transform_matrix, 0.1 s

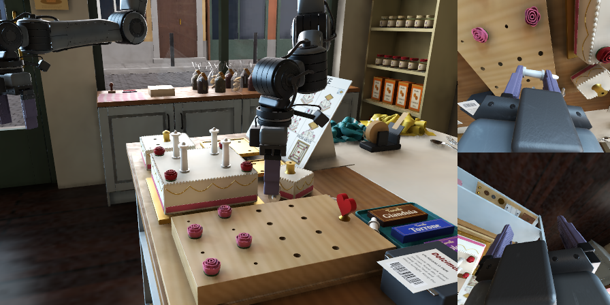R 508 -332 946, 0 0 -100, 0 -100 0, 94. L 428 331 880, 0 0 -100, -94 -34 0, 44. Base. Camera 1091 589 1182, -84 -45 -32, -47 88 0
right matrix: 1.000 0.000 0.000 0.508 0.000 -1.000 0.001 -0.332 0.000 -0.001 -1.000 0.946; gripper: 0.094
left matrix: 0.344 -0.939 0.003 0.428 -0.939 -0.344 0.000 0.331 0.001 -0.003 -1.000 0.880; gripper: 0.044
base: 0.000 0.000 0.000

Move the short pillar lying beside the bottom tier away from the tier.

left matrix: 0.486 -0.874 0.003 0.426 -0.874 -0.486 0.000 0.342 0.002 -0.002 -1.000 0.875; gripper: 0.034
